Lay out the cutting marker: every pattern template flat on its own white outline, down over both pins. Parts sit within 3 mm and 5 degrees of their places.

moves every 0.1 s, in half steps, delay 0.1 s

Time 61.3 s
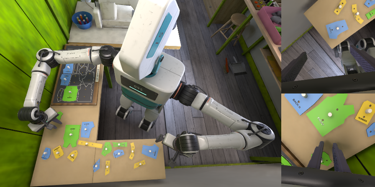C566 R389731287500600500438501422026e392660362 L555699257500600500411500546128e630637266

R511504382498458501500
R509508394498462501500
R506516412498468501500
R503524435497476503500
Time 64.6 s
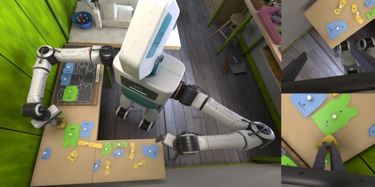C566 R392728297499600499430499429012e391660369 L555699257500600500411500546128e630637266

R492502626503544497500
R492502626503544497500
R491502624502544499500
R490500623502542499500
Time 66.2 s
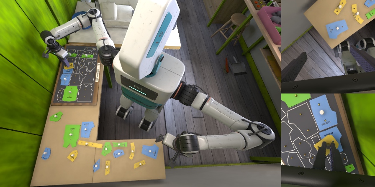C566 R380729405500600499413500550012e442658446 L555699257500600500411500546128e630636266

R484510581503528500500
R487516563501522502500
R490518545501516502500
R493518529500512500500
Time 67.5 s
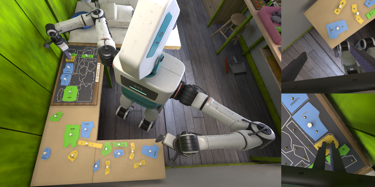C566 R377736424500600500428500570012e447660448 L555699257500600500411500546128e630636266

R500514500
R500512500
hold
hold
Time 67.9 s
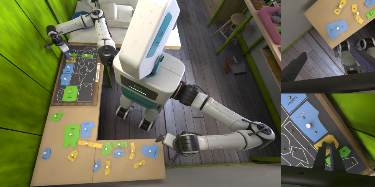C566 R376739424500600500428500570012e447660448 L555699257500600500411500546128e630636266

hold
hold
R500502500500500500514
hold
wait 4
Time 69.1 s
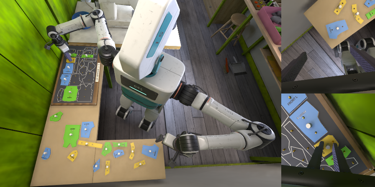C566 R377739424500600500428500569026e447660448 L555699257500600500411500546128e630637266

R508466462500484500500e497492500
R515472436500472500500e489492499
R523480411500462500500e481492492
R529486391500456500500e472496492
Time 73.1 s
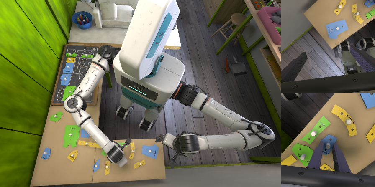C566 R486743248500600500561500421026e436667303 L555699257500600500411500546128e630637266

hold
R500500500500500500483
hold
hold
hold
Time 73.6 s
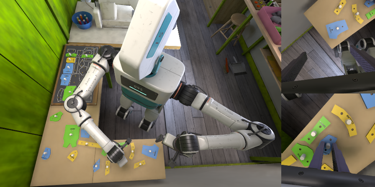C566 R486743248500600500561500421013e436667303 L555699257500600500411500546128e630637266

R500498500
R500496500500500500497
R498482501500500500497
R494460502500502500497
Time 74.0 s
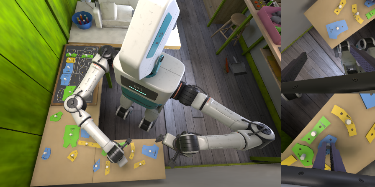C566 R486742248500600500561500421012e436667303 L555699257500600500411500546128e630637266

R483448511500508500497
R466448525502518499505
R445458540502528499500
R428474554500538500500
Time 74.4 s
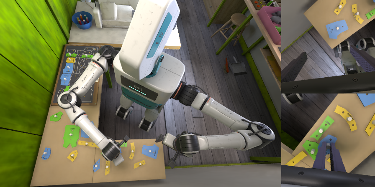C566 R481731252500600499553499415012e430662306 L555699257500600500411500546128e630637266

R415488567503546500500
R406496578503550500500
R402500583502554499500
R405500586502554499500e424492599
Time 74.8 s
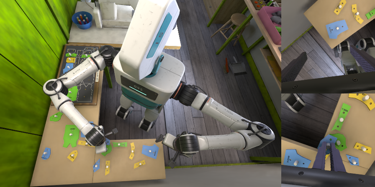C566 R462729267500600499520499402012e412660320 L555699257500600500411500546128e630637266

R406500588503554500500
R409502591503554500500
R410502592503554500500
R413500595503554500500
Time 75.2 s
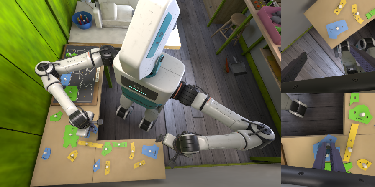C566 R441729287501600499479499402012e397659344 L555699257500600500411500546128e630637266

R415500598503554500500
R419502600501554502500
R421502602501554502500
R425500604503552500500
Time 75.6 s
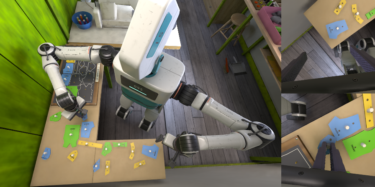C566 R423729309500600499441499419012e391660374 L555699257500600500411500546128e630637266

R429500605503552500500
R431500608503554500500
R433500610503554500500
R437500612501554502500e564502616 Le500500500
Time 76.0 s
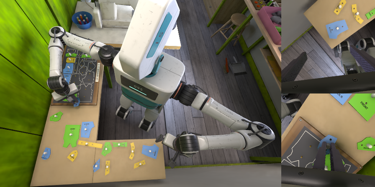C566 R407729332500600500414500449012e397659404 L555699257500600500411500546128e630637266

R441500614501554502500
R446500614500554500500
R449500617502554499500
R450500619503552500500e577500569
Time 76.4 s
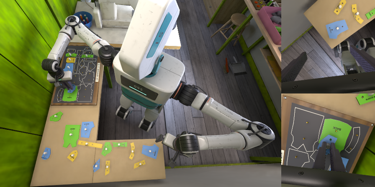C566 R395729357500600499401500489012e414659428 L555699257500600500411500546128e630637266

R453500619501552502500e577504556
R459500620501554502500e575502547
R463500621503554500500e567498538
R464500623503552500500e558498530
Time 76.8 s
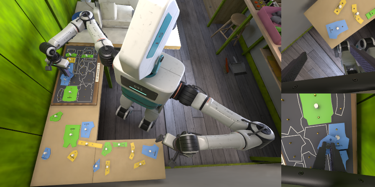C566 R385729384500600499404500529012e431659441 L555699257500600500411500546128e630637266

R467500623501552502500e553498524
R470500624501554502500e547500519
R475500624501554502500e537500514
R478500624503554500500e529498510
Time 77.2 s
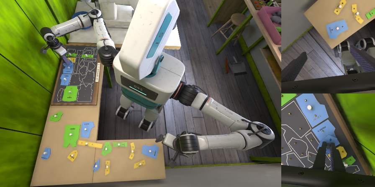C566 R378729411500600500424500565012e443659446 L555699257500600500411500546128e630637266

R480502620503550500500e521498506
R485504611500546500500e514500504
R489508594501540502500e508502501
R493512576503532500500e503504500
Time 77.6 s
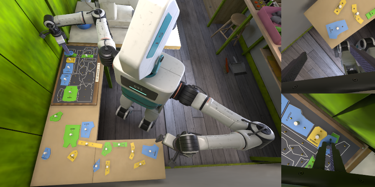C566 R374729437500600499453501588012e448659448 L555699257500600500411500546128e630637266

R495514556503524500500e497504500
R495516538501516502500e497506500
R497516521500510500500e499510498
R499516511e499510498
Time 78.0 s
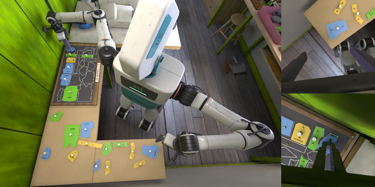C566 R373733448500600500469500595012e449661448 L555699257500600500411500546128e630637266

R498512504e497500500
R498506501501500502500
R500498500
hold
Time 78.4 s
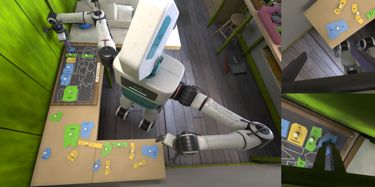C566 R373735449500600501470499595012e448662448 L555699257500600500411500546128e630638266

hold
R500506500
R502512499500502500500
R502514499
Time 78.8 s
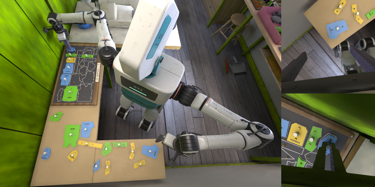C566 R373735449500600500470499595012e448661448 L555699257500600500411500546128e629638266

R500516500
R500514500
R500512500
hold
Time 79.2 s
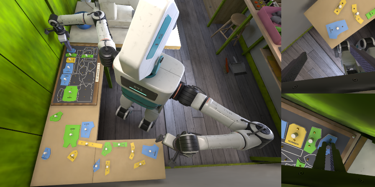C566 R373739449500600500471500596012e448663448 L555699257500600500411500546128e629638266

hold
hold
R500500500500500500514
hold
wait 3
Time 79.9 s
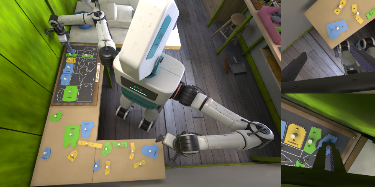C566 R373739449500600500471499596019e448663448 L555699257500600500411500546128e629638266

hold
R500498500
R500496500
R501486494500496500500
R501472486500492500500
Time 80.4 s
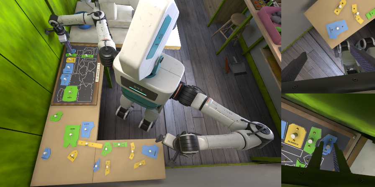C566 R373739449500600500471499596026e448663448 L555699257500600500411500546128e629638266

R502466467500480500500
R505472444499464498500e500492500
R508480421499450498500e496500498
R510488401500438500500
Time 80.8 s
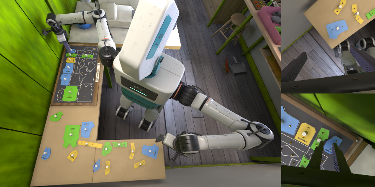C566 R374733442500600500456500590026e449660448 L555699257500600500411500546128e629638266

R512494392500432500500
R515498389499430498500
R516500391499430498500e476500493
R519500394500430500500e472508492
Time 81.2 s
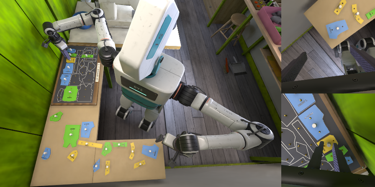C566 R377731419500600501418499557026e446658447 L555699257500600500411500546128e629638266

R520500393499430498500e464508488
R520500393499432498500
R523500393499432498500
R526500393497430500500
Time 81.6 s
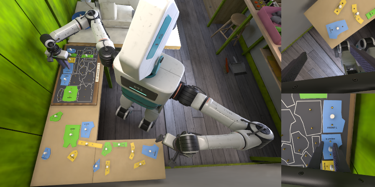C566 R381731395500600501400500507026e438659444 L555699257500600500411500546128e629638266

R527500395497430500500e442506467
R527500395500432500500e434510461
R530500395500432500500e432506452
R533500395499432498500
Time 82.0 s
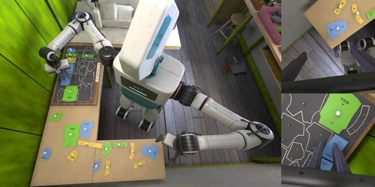C566 R388731369499600501414500449026e420660434 L555699257500600500411500546128e629637266

R536500395499432498500
R537500397499430498500
R538500399497430500500
R541500399497432500500
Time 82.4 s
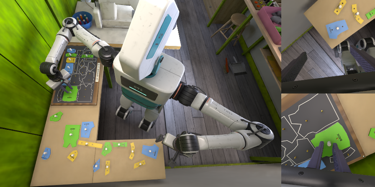C566 R395731349500600501446501416026e408660422 L555699257500600500411500546128e629637266

R542500400500432500500
R544500399500430500500
R545500401497430500500
R546500402497432500500
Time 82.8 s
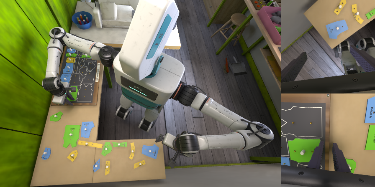C566 R404731326500600501497501400026e396661400 L555699257500600500411500546128e629637266

R549500402500432500500e478500388 Le500502500
R552500403500432500500e487496386
R552498403497432500500
R553500404497430500500
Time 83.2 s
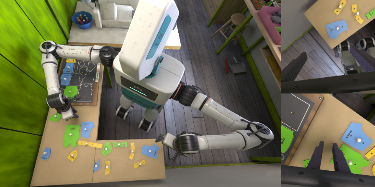C566 R416731302500600501554501416026e391661369 L555699257500600500411500546128e629638266

R556500407499430498500
R559500408499430498500
R560500409497430500500
R560500409498432501500
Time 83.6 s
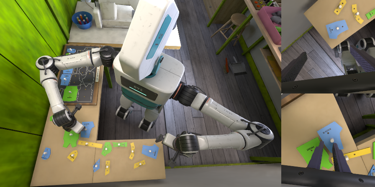C566 R427731284500600501586500449026e394662351 L555699257500600500411500546128e629637266

R563500409498432501500e545494406
R564500411497430500500
R565500413497430500500
R567498414499430498500
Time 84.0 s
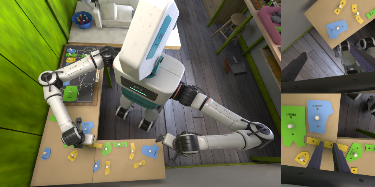C566 R441731264500600501600500500026e405661329 L555699257500600500411500546128e629638266

R568498413499430498500
R569500414497430500500
R566504423497434500500
R559508430497442500500
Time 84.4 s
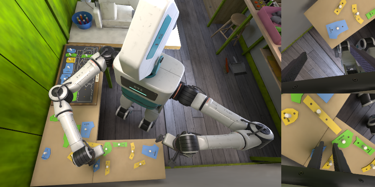C566 R456731245500600501586499551026e422662311 L555699257500600500411500546128e629638266

R549516444497452500500
R537524457498464501500
R524532470498476501500
R513536481497486500500
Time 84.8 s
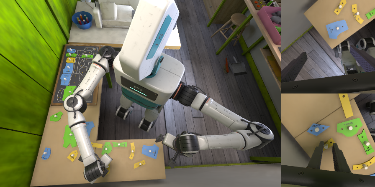C566 R468734233500600501561499579026e439664301 L555699257500600500411500546128e629638266

R505536491497492500500
R502532496
R500522500
hold
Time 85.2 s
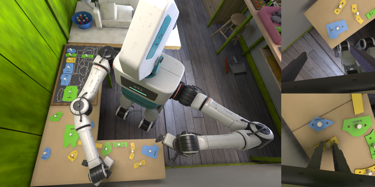C566 R470742230500600500555500584026e443667300 L555699257500600500411500546128e629638266

hold
hold
R499500498500500500483
hold
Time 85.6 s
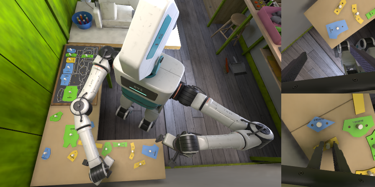C566 R470743230500600500555500583026e443668300 L555699257500600500411500546128e629638266

hold
hold
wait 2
R500498500500500500497
R500496500500500500497
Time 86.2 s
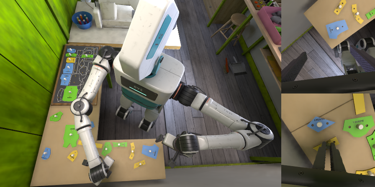C566 R470743230500600500555500583012e443668300 L555699257500600500411500546128e629638266

R500482503500500500497
R498460507500500500497
R494448521500502500505
R491448539
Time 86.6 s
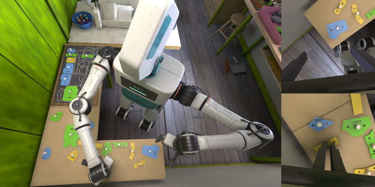C566 R470739231500600500555500584012e441666300 L555699257500600500411500546128e629638266

R485458554502504499500
R482472564502506499500
R483486561
R487496544503502500500
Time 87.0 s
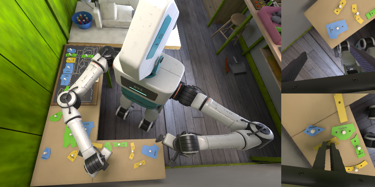C566 R467729241500600499558501582012e428661307 L555699257500600500411500546128e630638266

R492500525
R498502510
hold
hold
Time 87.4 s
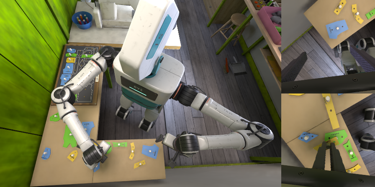C566 R465729248500600500558500581012e423661310 L555699257500600500411500546128e630638266

R500500500
hold
B498500494
B494500484
B490500472
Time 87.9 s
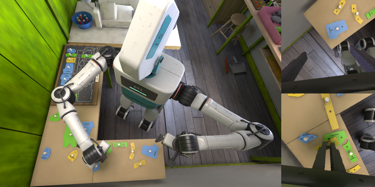C566 R464729249500600500559500581012e423661311 L554699257500600500412500547128e629638266

R500498503 B486501461
R498500501 L498500501 B482501451
R498500501 B479501443
B476501436
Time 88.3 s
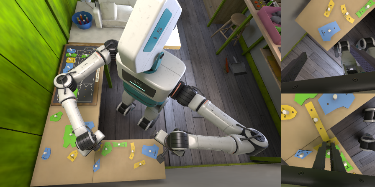C566 R454729264500600500569500572012e421661328 L545699261500600500419500558128e621638260

R498500501500502500500 B475502430
L500500500 B473502425
L499500498 B472502423
B472502423
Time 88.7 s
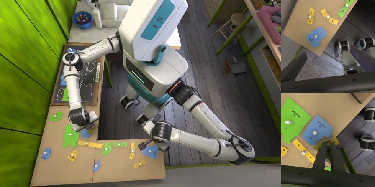C566 R441729292500600500584500555012e424661361 L530699269500600500434500575128e605637252

B473502425
B475502428
L500500500 B476502433
B478501439
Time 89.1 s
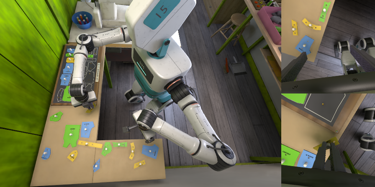C566 R436729323500600500594500534012e434661395 L516699281500600500452500588128e585637247

B481501447
R502500499 B485501457
B488500467
L502500499 B492500478
